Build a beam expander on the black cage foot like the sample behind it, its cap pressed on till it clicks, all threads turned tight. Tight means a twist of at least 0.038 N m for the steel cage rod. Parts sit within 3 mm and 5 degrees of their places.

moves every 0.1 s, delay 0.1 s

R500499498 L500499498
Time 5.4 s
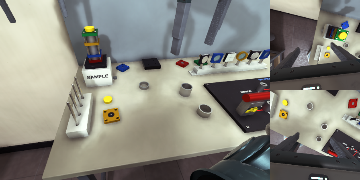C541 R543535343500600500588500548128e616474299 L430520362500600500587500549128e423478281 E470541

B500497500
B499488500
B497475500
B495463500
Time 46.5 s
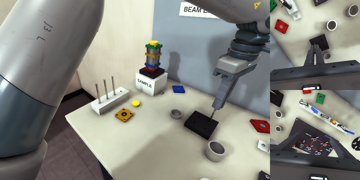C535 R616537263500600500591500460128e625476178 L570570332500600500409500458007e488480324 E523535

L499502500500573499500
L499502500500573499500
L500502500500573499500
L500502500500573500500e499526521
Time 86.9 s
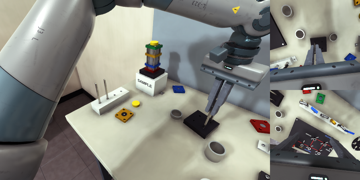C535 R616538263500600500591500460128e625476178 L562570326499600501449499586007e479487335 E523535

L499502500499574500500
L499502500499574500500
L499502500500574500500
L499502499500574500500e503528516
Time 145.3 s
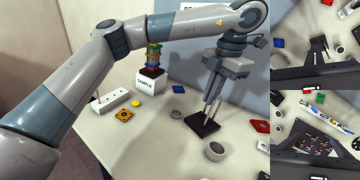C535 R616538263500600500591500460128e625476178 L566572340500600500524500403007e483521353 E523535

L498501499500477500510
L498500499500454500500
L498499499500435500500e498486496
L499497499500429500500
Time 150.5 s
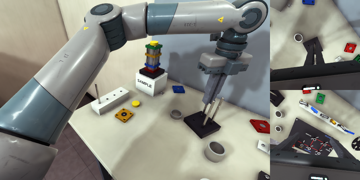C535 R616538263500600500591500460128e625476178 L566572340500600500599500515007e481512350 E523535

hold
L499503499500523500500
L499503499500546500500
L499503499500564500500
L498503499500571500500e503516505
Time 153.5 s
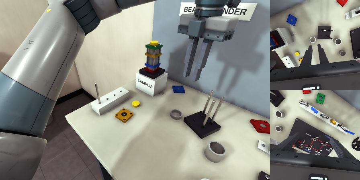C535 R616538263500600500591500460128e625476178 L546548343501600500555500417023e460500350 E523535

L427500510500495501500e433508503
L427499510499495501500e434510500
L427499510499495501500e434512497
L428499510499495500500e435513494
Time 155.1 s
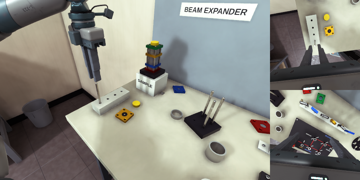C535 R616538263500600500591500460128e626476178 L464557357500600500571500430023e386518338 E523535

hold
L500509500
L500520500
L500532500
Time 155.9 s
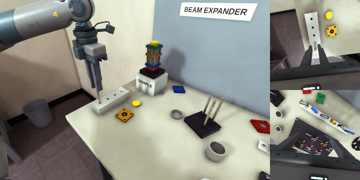C535 R616538263500600500591500460128e625476178 L464569357500600500571500430023e384523339 E523535

hold
hold
L499500499500500500477
hold
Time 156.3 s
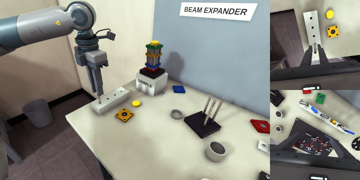C535 R616537263500600500591500460128e625476178 L464573357500600500571500430023e383524339 E523535

hold
L500499499
L500497499
L500487499
L500475499
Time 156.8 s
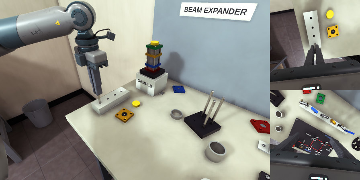C535 R616537263500600500591500460128e625476178 L464573357500600500571500430007e383525339 E523535

L500463499500496500500
L500454498500492500500e508478498
L502448498500486500500e513472498
L506445497500481500500e515464495
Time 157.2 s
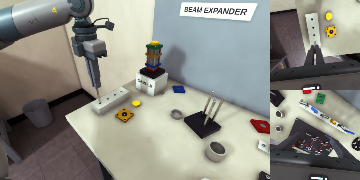C535 R616537263500600500591500460128e625476178 L464563357500600500574500432007e385520339 E523535

L515450495500478500500e520458494
L525458493500476500500e526458496
L537470491500476500500e533462501
L548480489500475500500e540467506
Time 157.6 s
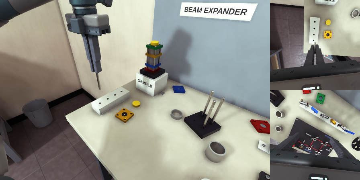C535 R616538263500600500591500460128e625476178 L468547356500600500587500451007e391508337 E523535

L556489487500475500500e546469508
L562495486500475500500e550471508
L564498485500476499500e553472507
L565499484500476499500e555473505
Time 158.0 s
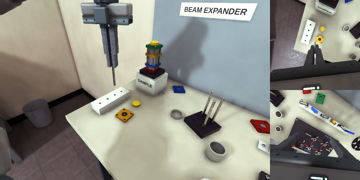C535 R616538263500600500591500460128e625476178 L482542353499600500597500474007e405497339 E523535

L565499484500476499500e557475503
L565500485501476499500e559476501
L566499485501476499500e560478498
L565499485500475499500e561480496
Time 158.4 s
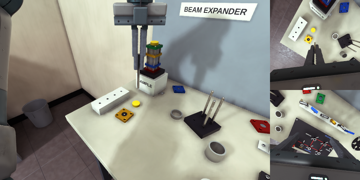C535 R616538263500600500591500460128e625476178 L504542348499600500600501502007e423488340 E523535

L565499485500475499500e562482493
L565499485500475499500e563488495
L564500485501476499500
L563501485500476499500
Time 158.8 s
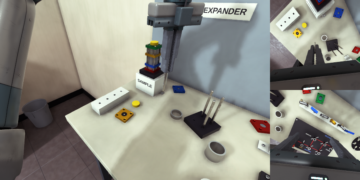C535 R616538263500600500591500460128e625476178 L525541343499600500596501530007e444481337 E523535

L558506486500476499500
L552512488500476499500
L541523490501476499500e541501491
L530531493500477499500e531503494
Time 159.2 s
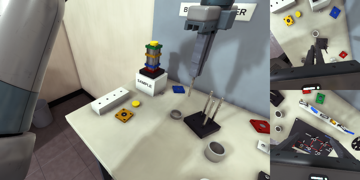C535 R616538263500600500591500460128e625476178 L548544338499600500582501558007e463480334 E523535

L518534495500480499500
L508530497500481499500
L502521499500467500500
L499511499500450500500
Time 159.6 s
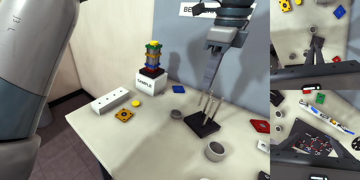C535 R616538263500600500591500460128e625476178 L556554336500600500565500576007e471481333 E523535

L499504499500436500500e507481478
L499501499500433500500e507478474
L499500499500450500500
hold
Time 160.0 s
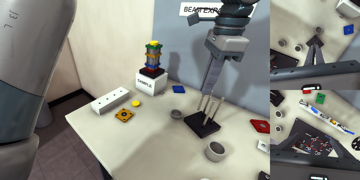C535 R616538263500600500591500460128e625476178 L557557336499600500508500600007e473476327 E523535

hold
hold
hold
hold
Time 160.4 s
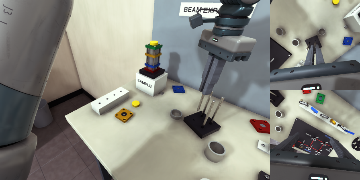C535 R616538263500600500591500460128e625476178 L557557336499600500484500599007e474474324 E523535

hold
hold
L497499500
hold
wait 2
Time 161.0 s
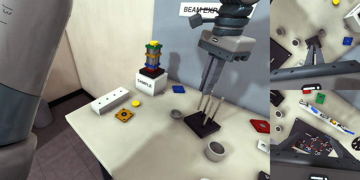C535 R616538263500600500591500460128e625476178 L556557336499600500484500599007e473473324 E523535

hold
L499509499
L500520499
L500528499
L499528500
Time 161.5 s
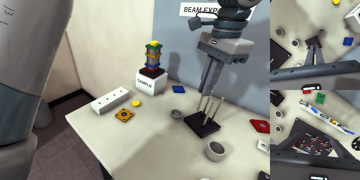C535 R616538263500600500591500460128e625476178 L556560336499600500485500599007e474474325 E523535

L499523500501500499500
L498516499
L498511499
L499508499
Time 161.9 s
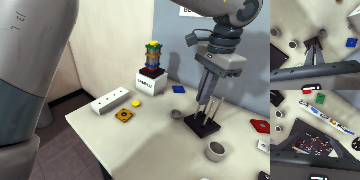C535 R616538263500600500591500460128e625476178 L557568336500600500484500599007e475477327 E523535

L499505500
hold
hold
hold
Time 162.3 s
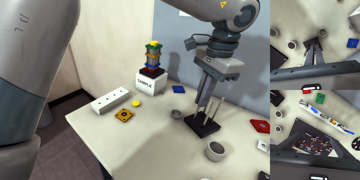C535 R616538263500600500591500460128e625476178 L557570336500600500484500599007e475477328 E523535

L499501499500521500500e500507507
L499501499500542500500
L499501499500558500500
L499501499500564500500e494524525
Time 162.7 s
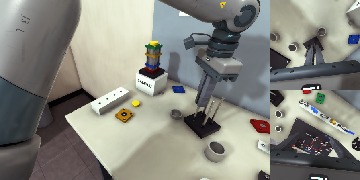C535 R616538263500600500591500460128e625476178 L557570336500600500502500600007e475479330 E523535

L499501499500566500500
L499501499500567500500
L499501499500568500500e497526521
L499501500500568500500
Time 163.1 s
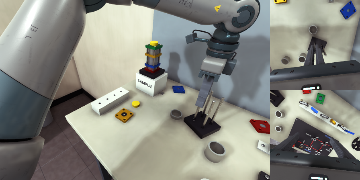C535 R616538263500600500591500460128e625476178 L557570336500600500568500573007e473487337 E523535

L499501500500568499500
L499501500500567499500e499525517
L499501500500567499500
L499501500501567499500
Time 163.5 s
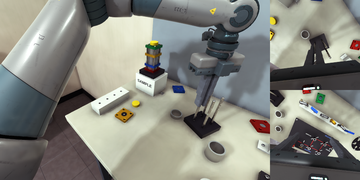C535 R616538263500600500591500460128e625476178 L557570336500600500600500505007e472494344 E523535

L499501499501567499500e501524514
L499501499500567499500
L499501499500567499500
L499501499500564499500e503521511
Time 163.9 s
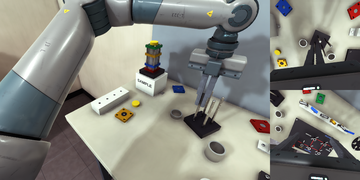C535 R616537263500600500591500460128e625476178 L557570336500600500577500436007e472502348 E523535

L499501499500547499500
hold
hold
hold
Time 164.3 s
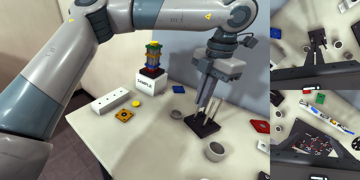C535 R616538263500600500591500460128e625476178 L557571336500600500530500404007e473507350 E523535

hold
L499501500500501499500
hold
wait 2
L499500499500478499510
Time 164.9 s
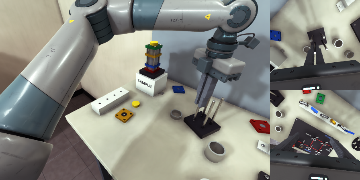C535 R616538263500600500591500460128e625476178 L557571336500600500527500404007e473507351 E523535

L499500499500456499500
L499499499500439499500e499481490
L499497499500434500500
L499497499500432500500
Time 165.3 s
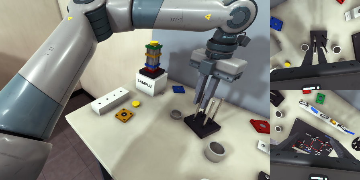C535 R616538263500600500591500460128e625476178 L557571336500600500560500420017e472504349 E523535

L499497499500431500500e501478486
L499498500500431499500
L498498500500431499500e501476484
L498498500499431499500
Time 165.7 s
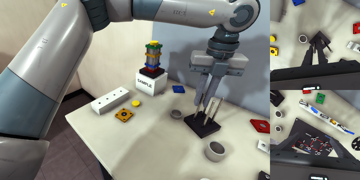C535 R616537263500600500591500460128e625476178 L557570336500600501597500475017e472496345 E523535

L498499499499431499500e503476482
L499499499499431500500
L499499499500431500500
L499499500500431500500e507476478
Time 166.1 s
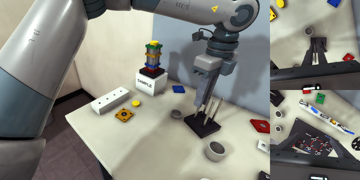C535 R616537263500600500591500460128e625476178 L557570336500600500586500551017e472488339 E523535

L499499500500431500500
L499499500500431499500
L499499499500431499500e510476473
L498499499500431499500
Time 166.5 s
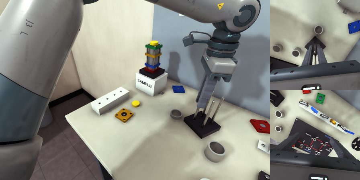C535 R616538263500600500591500460128e625476178 L557570336500600500515500599017e474480331 E523535

L498499499500431500500
L498498500500431500500e515479467
L499499500500431500500
L499498500500431500500
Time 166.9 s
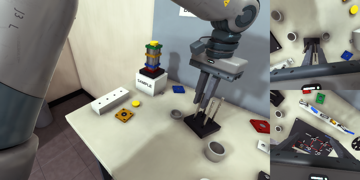C535 R616538263500600500591500460128e625476178 L557570335500600500441500580017e478473322 E523535

L499499500500431500500
L499499500500432500500
L499499500500433500500e516490475
L499499500501434500500e510495485
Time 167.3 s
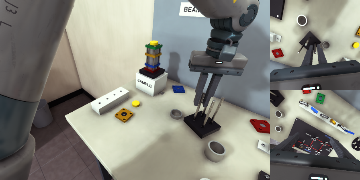C535 R616537263500600500591500460128e625476178 L556570336500600500401500515017e483467310 E523535

L498498500500435500500e505498494
L498499500500435500500e503501499
L499499499500435500500e502501500
L499499499500449500500e501502501
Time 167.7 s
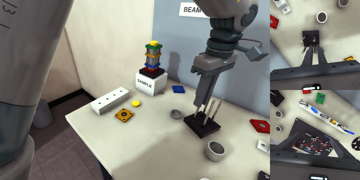C535 R616538263500600500591500460128e625476178 L556570336500600500417500444017e485465306 E523535

L499500499500470500483e499503505
L499500499500503500500e488511527
L498501499500533500500e475526554
L498502500500554500500e471534564
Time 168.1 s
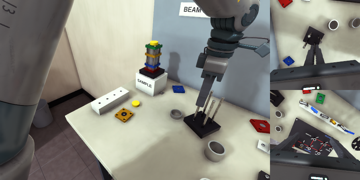C535 R616538263500600500591500460128e625476178 L557570336500600500447500415007e484466308 E523535

L499502501500564499500
L499502501500568499500
L500502500500570499500
L500502500500570499500
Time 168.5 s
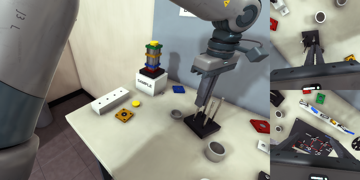C535 R616538263500600500591500460128e625476178 L557570335499600500407500464007e476476326 E523535

L500502500500570500500
L499502500500570500500
L499502500500570500500e495528524
L499502499500570500500
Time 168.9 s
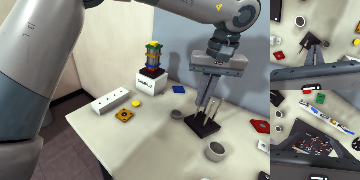C535 R616538263500600500591500460128e625476178 L557570336500600501409499541007e473485336 E523535

L499502499500570500500
L499502499500570500500e499526519
L499502499500571500500
L499502499500571500500
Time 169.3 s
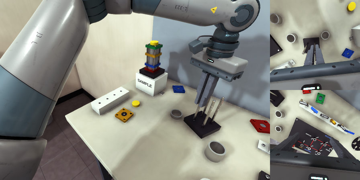C535 R616537263500600500591500460128e625476178 L557570336500600500464500593007e472493342 E523535

L499502499500570500500
L499502499500570500500e502524514
L499502499500570500500
L499502499501570500500
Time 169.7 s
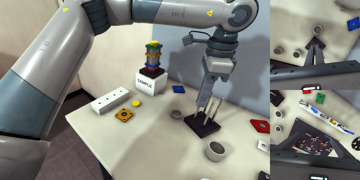C535 R616538263500600500591500460128e625476178 L557570336500600500541500591007e472501347 E523535

L499502499501569500500e504516507
L499502499501568500500
L499502499501569500500
L499502499501570500500e504520508
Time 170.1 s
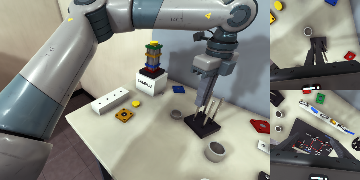C535 R616538263500600500591500460128e625476178 L557570336500600500593500537007e473506350 E523535

L499502499501570500500
L499502499501570500500
L499502499501570500500e504518506
L499502499501570499500
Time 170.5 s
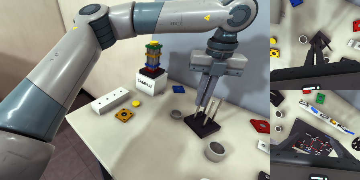C535 R616538263500600500591500460128e625476178 L557570336500600500592500461007e474513353 E523535

L499502499500570499500
L499502499500557499500
L499502499500536499500
hold
